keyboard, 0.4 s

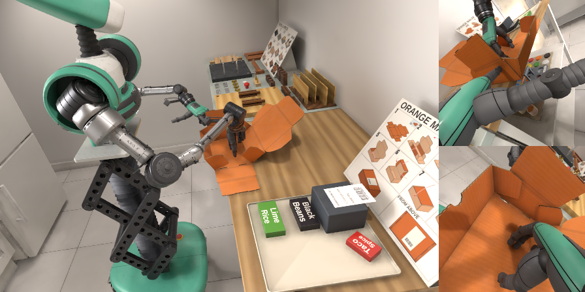R -16 646 968, 1 99 -14, -6 14 99, 52, tips 15 13 124, 24 80 125, 6 80 125, -10 40 66, -21 39 60. L -158 655 1178, 16 97 -17, -67 23 71, 77, tips 122 -1 31, 28 -146 94, 5 -40 64, -10 -38 59, -24 -37 54. Base. Camera 1549, -6 54 84, 99 12 0

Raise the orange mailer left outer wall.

R> z3 index 0 0 1 L> d3 r7 s9 i4 e3 j4 z2 index -1 -2 -3
